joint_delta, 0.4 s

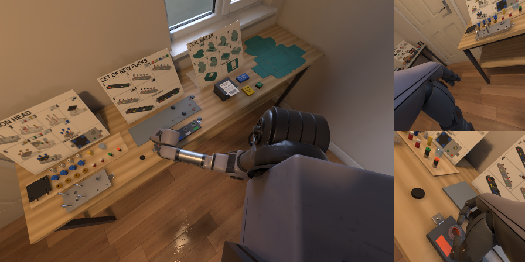R joints -3 4 90 -11 -53 26, 465 -333 25, 0 0 -100, 94 -35 0, 11, tips 15 28 108, 22 64 110, 5 43 74, -11 40 66, -27 38 59. L joints -29 19 141 8 -74 16, 320 310 187, 0 0 -100, -100 0 0, 96, tips 15 12 123, 26 -105 124, 5 -106 125, -16 -106 122, -40 -102 103. Torso joints 612. Base. Camera 176 -61 865, 11 -43 -89, -97 -25 0

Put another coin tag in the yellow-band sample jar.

R501504512505487497501t500500500i500500500m500500500r500500499l500500500 L500499500500500499500t500500500 B500500500
